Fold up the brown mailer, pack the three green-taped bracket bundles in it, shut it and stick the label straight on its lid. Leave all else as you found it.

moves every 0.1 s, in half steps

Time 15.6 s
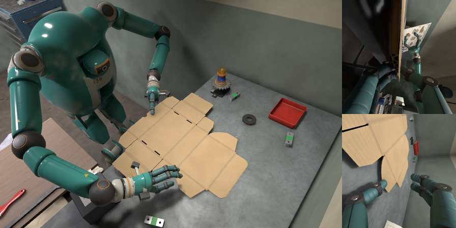C546 R484676340583544535543410511050t500466645i512533646m488533647e372636356 L461679426501514401509401486000t500508644i512494646m488494646e472653554

R503514503502498496500 L519424505513502515500
R504516505503500497500 L521424503513502515500
R508512509503498497500 L518430503510504512500
R514510517503496497500 L513442503509504511500
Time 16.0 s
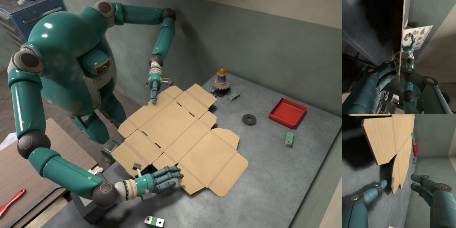C546 R485679342583541537541409510050t500466645i512533646m488533647e374639358 L465664427497523403519405477000t500508644i512494646m488494646e483629553

R527508530503494500500 L507466502
R539504541504490502500 L504484499503500503500
R544504547504488502500 L503498500
R547502547504488502500 L501506502499500498500
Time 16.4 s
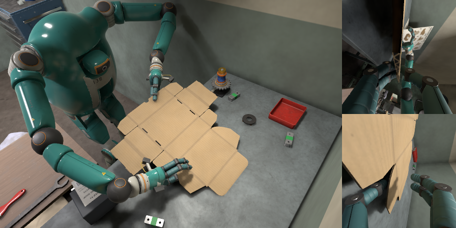C546 R492680349580540544540409510050t500466645i512533646m488533647e383640362 L466661427496525403521406475000t500508644i512494646m488494646e484621552

R540502542505490503500 L495528504495500494500
R534500535504492502500 L494550505492500491500
R519502520 L492568506487500487500
R509500508500498500500 L488578507486500486500
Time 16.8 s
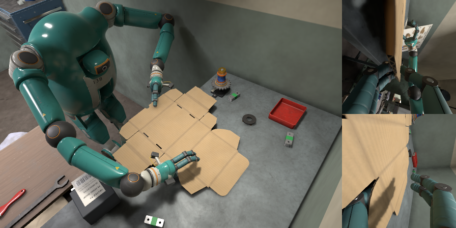C546 R499681357577540549541409510050t500466645i512533646m488533647e394639368 L464673428498518402513403481000t500508644i512494646m488495646e480637555

L486582509486500486500
R500498500 L488576507486500486500
L491572508489498486500
L495566507491498489500t500481490i500517492m500516492
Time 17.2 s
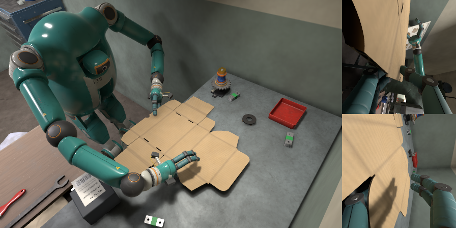C546 R499681357577540550541409510050t500466645i512533646m488533647e394639368 L462688429499509400503400491000t500508644i512494646m488494646e458668560

L499548506495500494500t500492496i500507497m500506497e384590492
L501528504497500497500t500501500i500499500m500499500e433546491
L501512502t500502500i500497500m500499499e473518496
L498506501t500503500i500496500m500498499e492506499
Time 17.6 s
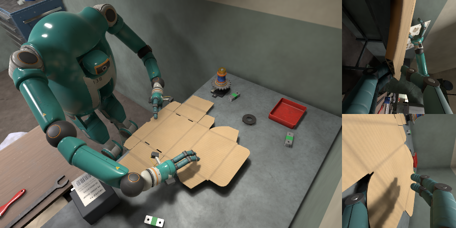C546 R499681357577540550541409510050t500466645i512533646m488533647e394639368 L462694430499507400500400493002t500512645i512493646m488492646e441681559

L495504504500500500500t500503499i500495500m500497499e497500503
L491500508500504500500t500506500i500492501m500492501e495500507
L478500521500512500500t500507501i500493501e493498516
L464494532501520504500t500500501i500498501m500498501
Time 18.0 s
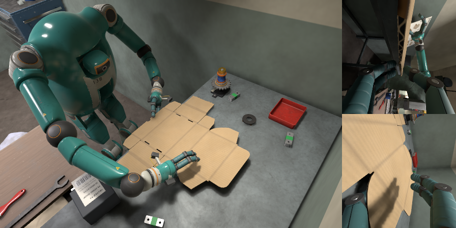C546 R499681357577540550541409510050t500466645i512533646m488533647e394639368 L458694433493507400500400493016t500518645i512485647m488485646e439681561

L460474530509520514500t500496499i500504499m500503499
L460456520518516522500t500489496i500509497m500508497
L474460506519508523500t500496500i500505500m500504500
L489472493515500519500t500499502
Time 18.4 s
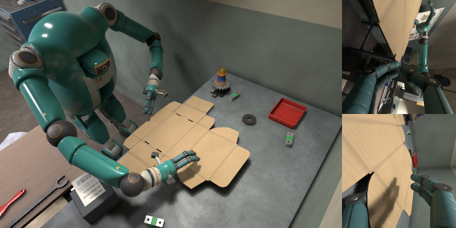C546 R499681357577540550541409510050t500466645i512533646m488533647e394638368 L451687437483517403514403481003t500511644i512492646m488491645e456667567

L494478484512498518500t500500503i500502502m500501502
L500478487511496517500t500497501i500504501m500503501
L504482489513494515500t500495500i500504500m500504500
L505482491514494514500t500496499i500503499
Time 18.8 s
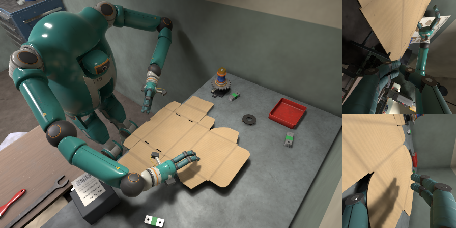C546 R499681357577540550541409510050t500466645i512533646m488533647e394638368 L451683434484522404525407474000t500509646i512494647m488493647e476643558

L501484486516496516500t500487494i500511495m500510496
L509482467522490526500t500478487i500518490m500517491
L519482448531482537500t500477486i500519490m500518490
L526482434533474543500t500485491i500513493m500512494e527402395
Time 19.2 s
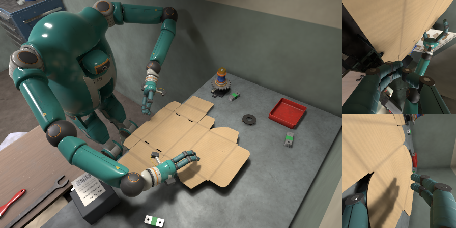C546 R499681357577540550541409510050t500466645i512533646m488533647e394638368 L455679426487537408549422462000t500502643i512499645m488498644e485624543

L530488421529466548500t500493496i500507497m500506498e512424392
R498500501499498498500t500498500i500503500m500503500 L532494414528458552500t500499499i500502499m500501500e498438388
R495496507492496494500t500497500 L534500410525454552500t500503501i500499501m500498501e488450388
R490494513483492488500 L532508414521456547500e480466397
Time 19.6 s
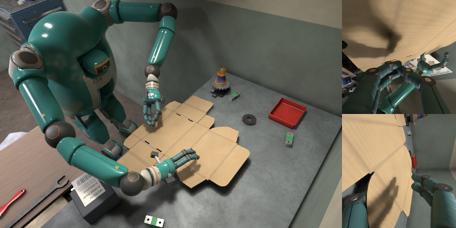C546 R499680358577540550538409515054t500464645i512535646m488535647e393639367 L462679407498552414584455470000t500505644i512497646m488497646e485610520

R483498517476488483500t500498500 L524524431514466535500i500499500m500498500
R484488521469484479500 L516530453507476521500m500499500
R482492525468484477500 L509542477502486512500
R483490524469484479500 L504542492
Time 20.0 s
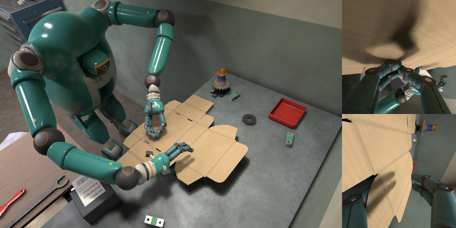C546 R495679363577539550521410539057t500461646i512535646m488535646e384641363 L465686398502555417594469482000t500505644i512498645m488496646e482613508

R485494520476488483500t500501500 L503536500
R491494515484492487500 L504532502503500500500
R496498508492494494500t500503500 L504530502
Rt500504500 L507530502t500500499m500501500
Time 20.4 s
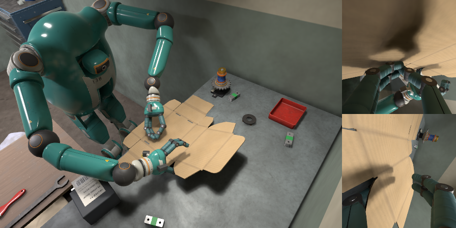C546 R493678365577538550511414549058t500461646i512535646m488535646e380642362 L464687398502555417594470482000t500507644i512502642m488496646e481616507

hold
Rt500505500 Li500494504
hold
Lt500499500i500493504
R503498500499500498500t500498499i500506500m500506500
R494496508491492492500t500495499i500508500m500508500
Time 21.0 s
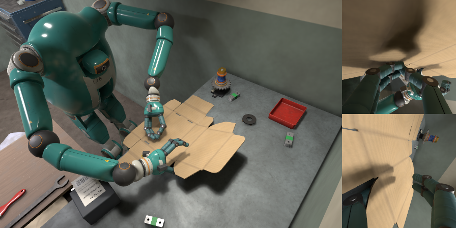C546 R492678366577538551509414551061t500460645i512538646m488538647e379643362 L464687398502555417594470482000t500508644i512503642m488496646e481616507

R483496517482484484500t500494500 Li500492504
R473494524474476478500
R467494532467470473500t500499500m500501500 Lt500499499
R465494536463466468500t500501500
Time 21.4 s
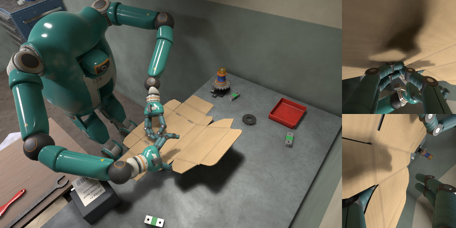C546 R486677372573536557483428567073t500453645i512543646m488543646e374645361 L464687398502555417594470482000t500508644i512502641m488496646e481616507

R461494535462462466500t500496500i500506500m500506500
R459496532464458465500t500495500i500508500m500508500 Lt500499500i500492505
R456500526464454462500i500505500m500506500 Lt500500501
R455504521464448462500t500491500i500511500m500511500 Lt500501500
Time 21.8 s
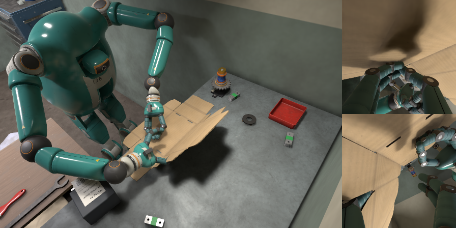C546 R476676378562535570443459571089t500444645i512550646m488550647e370647361 L464687398502555417594470482000t500509644i512502641m488496646e481616507

R456506516463444461500t500489500i500511500m500511500
R461510506461442462500t500491500i500509500m500509500 Li500491505
R464514501458440465500
R467516498455440467500t500501501
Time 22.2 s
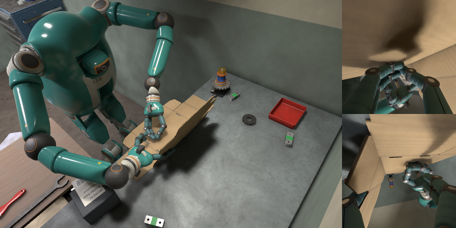C546 R468678380543543580414493550112t500431644i512560647m488560647e375645361 L464688398502556417594470482000t500510644i512503641m488496646e481616507

R472514497452440470500t500504501
R476512496445440478500t500505502
R479510494440442487500t500507502
R484508493436446491500t500508502
